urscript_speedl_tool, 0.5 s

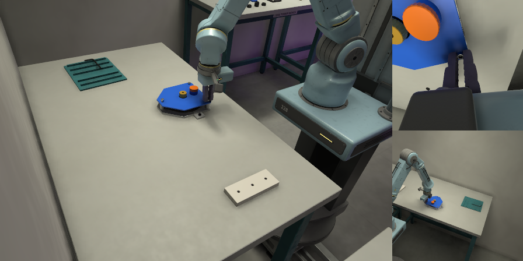R 63 496 793, 1 100 0, 89 -1 45, 8. Base. Camera 543, 4 62 78, 100 -6 0

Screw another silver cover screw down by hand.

speedl(in_tool([0.009, 0.004, 0.000, 0.02, -0.01, 2.23]), a=5)
rq_move(255)
set_base([0.000, 0.000, 0.000])
